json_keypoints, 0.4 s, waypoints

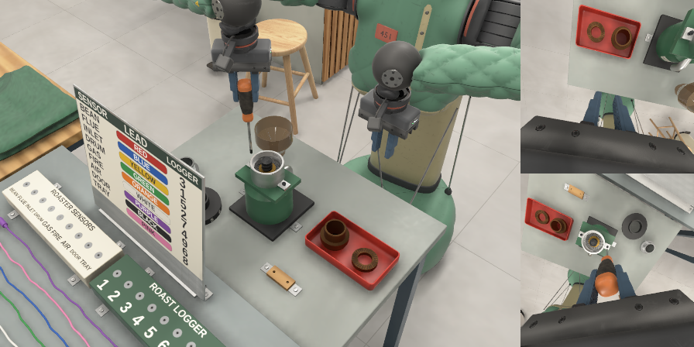R 671 -137 328, 0 1 -100, 48 -88 0, 29. L 568 135 222, 0 0 -100, -17 -99 0, 22. Camera 1343 394 989, -55 -42 -72, -56 83 -5
{"right": {"points": [671.2, -137.6, 447.6, 659.9, -115.6, 327.6, 683.1, -158.4, 327.5]}, "left": {"points": [567.8, 135.1, 341.6, 564.4, 114.2, 221.6, 571.4, 155.5, 221.5]}}

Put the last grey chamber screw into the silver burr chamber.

{"right": {"points": [672.8, -137.3, 434.0, 673.7, -115.2, 314.0, 672.8, -158.6, 313.9]}, "left": {"points": [567.9, 135.1, 341.5, 564.5, 114.1, 221.5, 571.5, 155.5, 221.5]}}
